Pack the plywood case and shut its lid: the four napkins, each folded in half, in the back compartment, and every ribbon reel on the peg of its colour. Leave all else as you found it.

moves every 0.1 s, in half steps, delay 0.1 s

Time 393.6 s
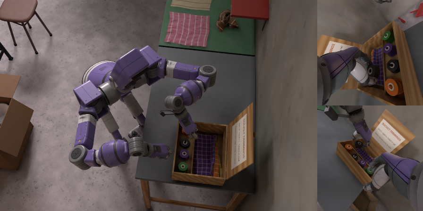C561 R495896399501600500598499522049t515515625i524579625m506579626r490540566e405878388 L535909437535592518456500590040t515481624i523425626m506426625r490458556e557882507

L475508478498490501500e484470465
L476510480500490500500e485470469
L481512485500492500500e486480473
L487512489500494500500e489484482
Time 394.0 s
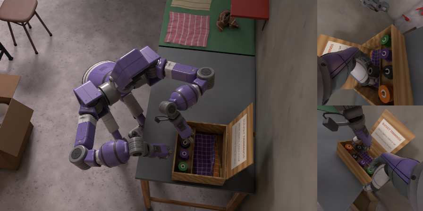C561 R495896399501600500598499522049t515515625i524579625m506579626r490540566e405879388 L530911432533592520449500586040t515481624i523425626m506426625r490458556e554875499

L495518497e496494495
L499518498e498492501
L500516500e499492502
L500512500e502492506
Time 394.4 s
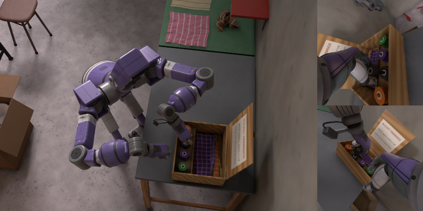C561 R495896399501600500598499522049t515515625i524579625m506579626r490540566e405878388 L529914431533592521447500585040t515481624i523425626m506426625r490458556e553873497

L500508500e501498502
Le501498502
hold
hold
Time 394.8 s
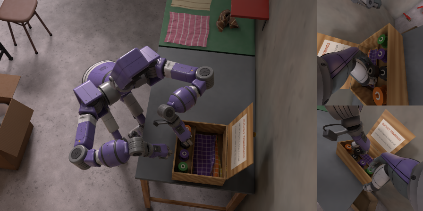C561 R495896399501600500598499522049t515515625i524579625m506579626r490540566e405878388 L529916431533592521447500585040t515481624i523425626m506426625r490458556e553872497

hold
L498506501
L498510501
L498512501
L498512501
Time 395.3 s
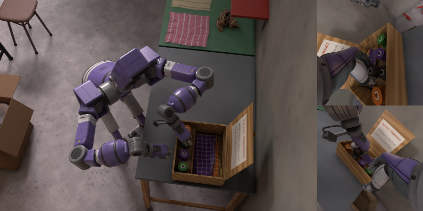C561 R495896399501600500598499522049t515515625i524579625m506579626r490540566e405878388 L529917431533592521447500585040t515481624i523425626m506426625r490458556e553872497

L498512501
L500512500
L500512500
L500512500
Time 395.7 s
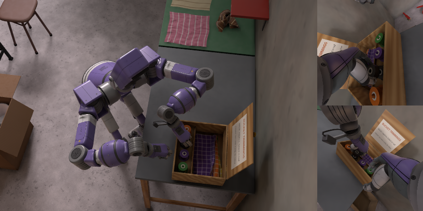C561 R495896399501600500598499522049t515515625i524579625m506579626r490540566e405878388 L529920431533592521447500585040t515481624i523425626m506426625r490458556e553874497

L500512500
L500512500
L500512500
L500512500
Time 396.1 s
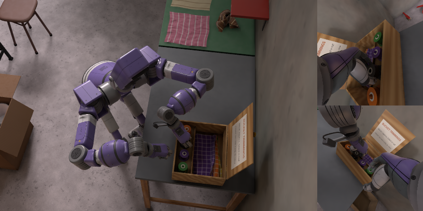C561 R495896399501600500598499522049t515515625i524579625m506579626r490540566e405878388 L529922431533592521447500585040t515481624i523425626m506426625r490458556e553875496

L500512500
hold
hold
Lt501487498r500499500
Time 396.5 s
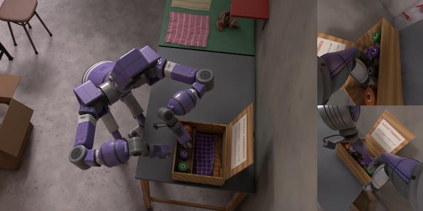C561 R495896399501600500598499522049t515515625i524579625m506579626r490540566e405878388 L529924431533592521447500585040t515481624i523425626m506426625r490458556e553876496

Lt501494499i500504499m500503499
Lt500501500i500499500m500499500r500501500
Lr500501500
Lt500501500i500498500m500498500
Lt500502500i500498500m500498500
Lt500503500i500497500m500497500
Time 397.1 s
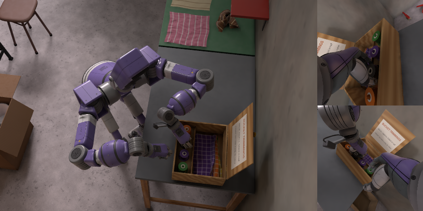C561 R495896399501600500598499522049t515515625i524579625m506579626r490540566e405878388 L529924431533592521447500585044t515483624i524423626m506424625r490458556e553876496

hold
Lt500501500r500501504
Lm500499500r500502507
Lr500501508
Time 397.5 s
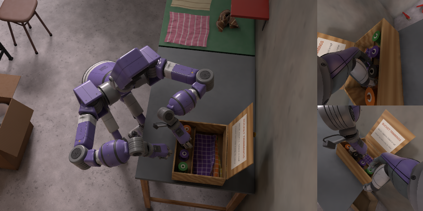C561 R495896399501600500598499522049t515515625i524579625m506579626r490540566e405878388 L529924431533592521447500585049t515486624i524421626m506422625r490459558e553876496

Lr500501506
Lr500500504
hold
hold
L500494500i500501500
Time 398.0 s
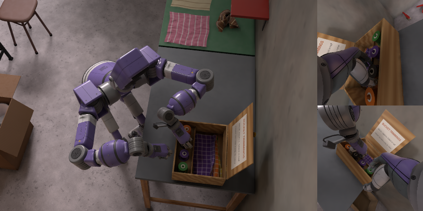C561 R495896399501600500598499522049t515515625i524579625m506579626r490540566e405878388 L529924431533592521447500585049t515485624i524421626m506421625r490460565e553876496

L500484500499498498500
L500472500
L498466501e497476503
L500462500e493460506
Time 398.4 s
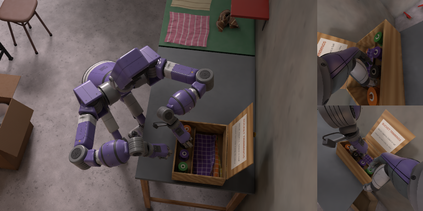C561 R495896399501600500598499522049t515515625i524579625m506579626r490540566e405878388 L529921431533592521446500584049t515485624i524421626m506421625r490460566e553875496

L501462502e495456512
L504464507496498501500e499470517
L509466516492496502500e506482527
L516468527487492506500
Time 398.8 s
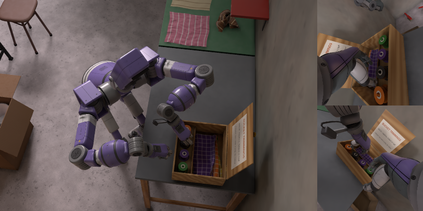C561 R495896399501600500598499522049t515515625i524579625m506579626r490540566e405878388 L529913432533592520446501584049t515485624i524422626m506421625r490460566e552867498

L522470535483490507500
L528470540481488507500
L530472541480488510500
L530474541480488510500
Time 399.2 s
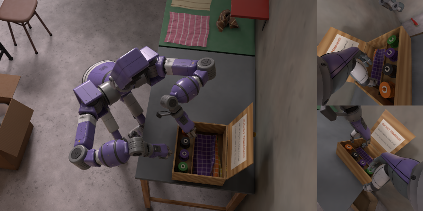C561 R495896399501600500598499522049t515515625i524579625m506579626r490540566e405878388 L533906438528595511441508580049t515485624i524422626m506421625r490460566e555867509

L532476541479488508500
L537476542477486508500
L542478544476486511500
L547478547474486511500
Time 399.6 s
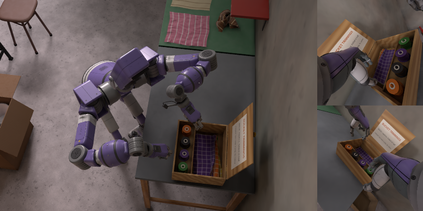C561 R495896399501600501598499522049t515515625i524579625m506579626r490540566e405878388 L540901446521598498433516572049t515485624i524422626m506421625r490460566e558870525

L549480547474484511500
L550480546472484512500
L552482545472484512500
L555482547472484512500
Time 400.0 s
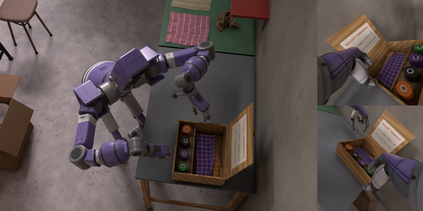C561 R495896399501600501598499522049t515515625i524579625m506579626r490540566e405878388 L549897456514597481424523560049t515485624i524422626m506421625r490460566e556876546

L556482544472482512500
L555482541472482510500
L556484536472482510500
L554484530472484512500
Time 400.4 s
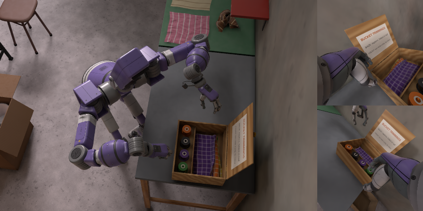C561 R495896399501600500598499522049t515515625i524579625m506579626r490540566e405878388 L561893464509592463415527545049t515485624i524422626m506421625r490460566e550882563

L553486526472484512500
L549486519472484510500
L547488512474484510500
L543488504474486511500
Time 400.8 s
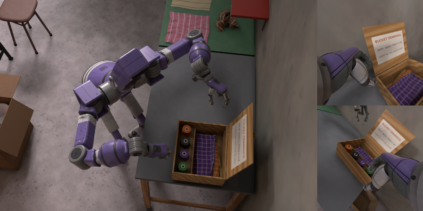C561 R495896399501600500598499522049t515515625i524579625m506579626r490540566e405878388 L572889469508583445408528529049t515485624i524422626m506421625r490460566e544885573

L542488503474486511500
L542488501474484511500
L541490499476484509500
L541490499476486509500
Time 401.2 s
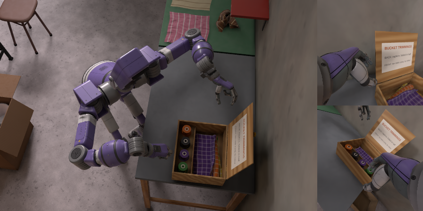C561 R495896399501600500598499522049t515515625i524579625m506579626r490540566e405878388 L581886470508572431404524514049t515485624i524422626m506421625r490460566e542886576

L539490499477486508500
L537492500479488508500
L534494497483490507500
L533496491487492506500
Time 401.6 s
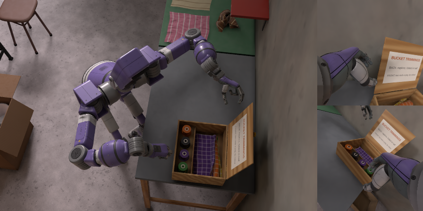C561 R495896399501600500598499522049t515515625i524579625m506579626r490540566e405878388 L589884469511561421402519501049t515485624i524422626m506421625r490460566e542886576

L530496481489494505500
L527498471490494503500
L524498468490494503500
L517498472
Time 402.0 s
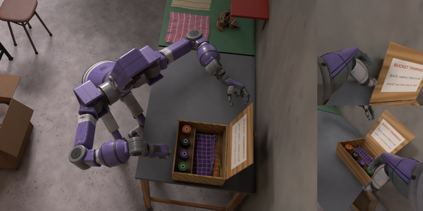C561 R495896399501600500598499522049t515515625i524579625m506579626r490540566e405878388 L596883465513554417401515495049t515485624i524422626m506421625r490460566e545886572

L512498478496498501500
L505500488498498501500
hold
L500500500
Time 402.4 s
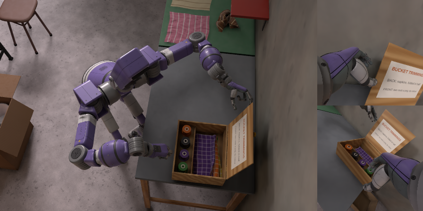C561 R495896399501600500598499522049t515515625i524579625m506579626r490540566e405878388 L599882460514552415401514493049t515485624i524422626m506421625r490460566e547885568

hold
Lt500497500i500503500m500503500
L499502496t500491500i500509500m500508500
L498504492t500488500i500513500m500512500
L496508485t500489500i500513500m500512500
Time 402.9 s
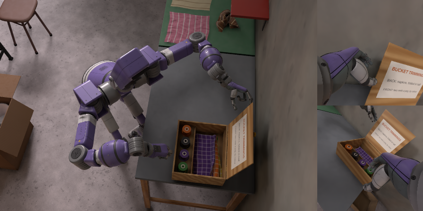C561 R495896399501600500598499522049t515515625i524579625m506579626r490540566e405878388 L599882460514552415401514492043t515483624i524425626m506424625r490460566e548885568

L496510478t500490500i500506500m500510500
L495512474t500497500i500505500m500505500
L494514473t500497500m500503500
L495514474499500502500i500503499
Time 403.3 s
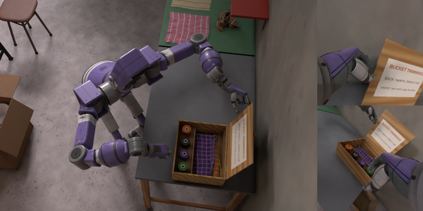C561 R495896399501600500598499522049t515515625i524579625m506579626r490540566e405878388 L598884456514552415401514492019t515471624i524436626m506437625r490460566e549885565

L493512477t501494499i500504499m500504499r500500499
L495508483t500499500i500501500m500501500r500500501
L496504487t500495499i500502500m500502499r500500499
Lt500501500i500499500m500499500r500500501
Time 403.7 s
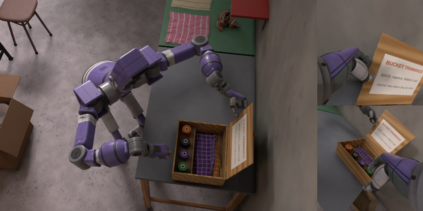C561 R495896399501600500598499522049t515515625i524579625m506579626r490540566e405878388 L597887451513551415401513492012t515467624i524440625m506440625r490460565e551885562

Li500499500
hold
L500500500
hold
L496502499501502496500
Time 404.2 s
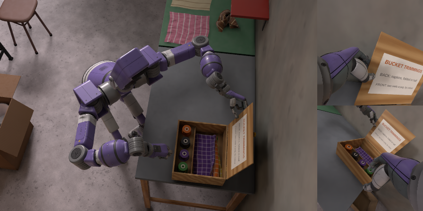C561 R495896399501600500598499522049t515515625i524579625m506579626r490540566e405878388 L596887450513551415401513492014t515468624i524439625m506439625r490460566e551885561

L490500501500504494500
L488500501498504494500
L488498501498504492500
L486498502498504492500
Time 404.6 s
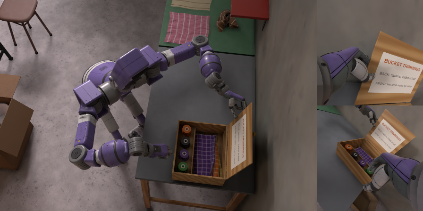C561 R495896399501600500598499522049t515515625i524579625m506579626r490540566e405878388 L595887450513550415402516494015t515468624i524437626m506439625r490460566e551885562

L486498502498504492500
L488498501498504494500i500503499
L488498501498504494500
L488498501498504492500i499503499
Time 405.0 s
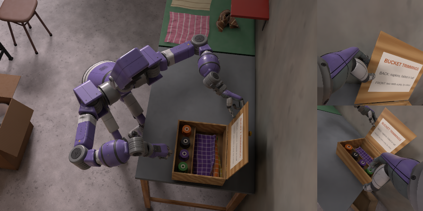C561 R495896399501600500598499522049t515515625i524579625m506579626r490540566e405878388 L592887451513549414402521497015t515468624i524438626m506439625r490460566e550886564

L488498501498504492500
L488500503498504494500
L488500503498504494500i500503499
L488500501498504492500
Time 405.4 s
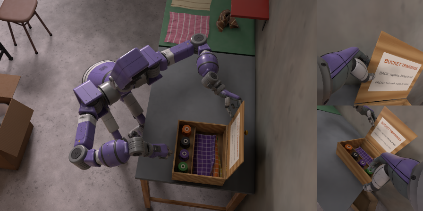C561 R495896399501600500598499522049t515515625i524579625m506579626r490540566e405878388 L590886451513547413403526499014t515468624i523438625m506439625r490460566e549886566

L488500501498504492500
L488500501498504494500
L488500501498504494500
L488500501498504494500
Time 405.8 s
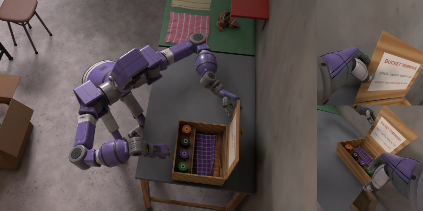C561 R495896399501600500598499522049t515515625i524579625m506579626r490540566e405878388 L587886451513545412405531502014t515468624i524439625m506439625r490460566e548886567

L488500503498504494500i500501500
L488500503500504494500
L488500501500504492500
L488502501498504492500i499501500
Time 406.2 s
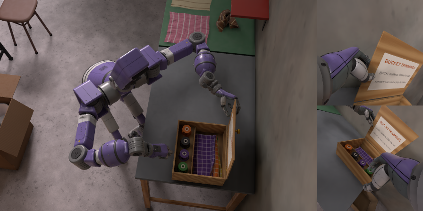C561 R495896399501600500598499522049t515515625i524579625m506579626r490540566e405878388 L585886452513544411407535504014t515468624i524439625m506439625r490460566e547887569

L488502501498504494500
L488502501500504494500
L488502501500504492500i500501500
L490502503498504494500
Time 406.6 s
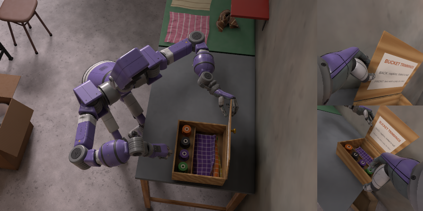C561 R495896399501600500598499522049t515515625i524579625m506579626r490540566e405878388 L582886452513543410409540506014t515468624i523439625m506439625r490460566e546887570

L494500502
hold
hold
L494502500499502496500
L488502501500504492500i501500500
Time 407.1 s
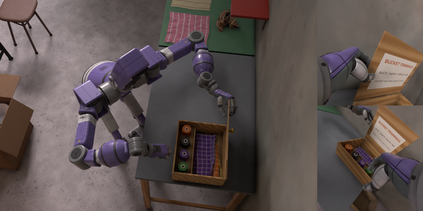C561 R495896399501600500598499522049t515515625i524579625m506579626r490540566e405878388 L581887452512542410410542507014t515468624i523439626m506439625r490460566e545887571

L482504503499506490500
L482504503499506490500
L482506501499506488500
L480506502501506487500i499500500
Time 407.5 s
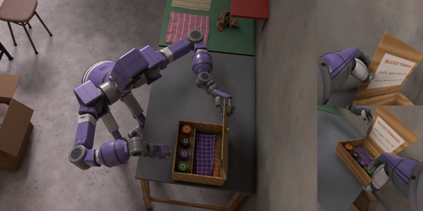C561 R495896399501600500598499522049t515515625i524579625m506579626r490540566e405878388 L578887453512541409413548510014t515468624i524439626m506439625r490460566e544887573

L480508504501508487500
L478508504500508485500
L476510503500508485500
L476512503501508483500
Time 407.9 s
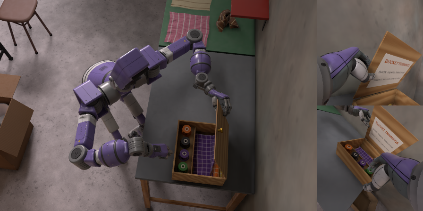C561 R495896399501600500598499522049t515515625i524579625m506579626r490540566e405878388 L574889453511540409419556515014t515468624i523439626m506439625r490460566e542887575

L476514503501508483500
L476514503501510483500
L476516503501510483500
L476516505503508482500
